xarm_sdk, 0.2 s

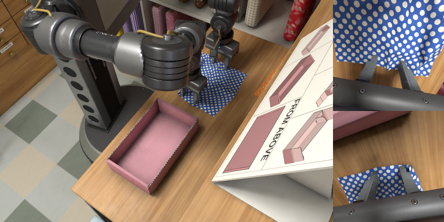R 412 -107 14, -1 0 -100, -96 29 1, 45. L 466 75 13, 0 1 -100, -96 28 0, 45. Base. Camera 647 -710 887, -27 49 -83, 92 38 -8
right.set_servo_cartesian([411.8, -107.3, 14.1, 179.7, 0.1, -106.6])
right.set_gripper_position(347)
left.set_servo_cartesian([466.1, 75.4, 13.4, -180.0, 0.3, -106.3])
left.set_gripper_position(349)
base.move(0.0, 0.0, 0.0)

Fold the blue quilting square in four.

right.set_servo_cartesian([412.1, -107.4, 11.1, 179.7, 0.1, -106.6])
right.set_gripper_position(301)
left.set_servo_cartesian([466.3, 75.4, 8.3, -180.0, 0.3, -106.8])
left.set_gripper_position(303)
